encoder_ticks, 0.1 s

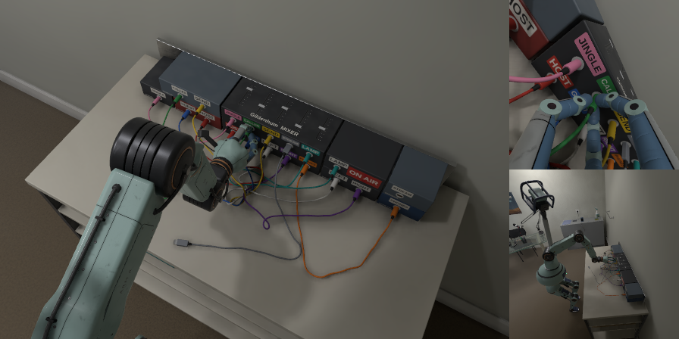R joints -7 52 104 3 -59 58, 668 75 82, 95 7 -30, 21 -85 48, 6, tips 0 -11 146, 9 5 145, -10 5 145. Torso joints 234. Base. Camera 64 -262 1046, 46 24 -86, 48 -88 2
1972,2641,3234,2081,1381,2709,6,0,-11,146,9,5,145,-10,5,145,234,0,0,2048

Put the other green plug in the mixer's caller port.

1973,2648,3215,2081,1391,2709,7,0,6,136,-12,-7,130,12,-7,130,234,0,0,2048
